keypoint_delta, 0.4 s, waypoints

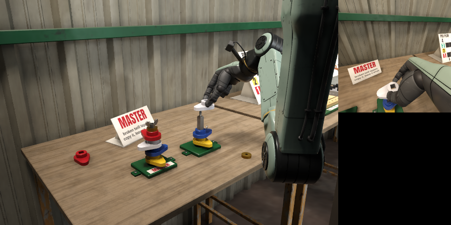R 123 249 895, -57 82 -2, -6 -2 100, 18, tips 20 31 149, 20 81 150, 8 54 76, -13 52 67. Base. Camera 427, -1 31 95, 100 3 0

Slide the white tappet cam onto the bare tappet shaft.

R477516498505503515506504486t501519495i503481495r500500500 B500500500
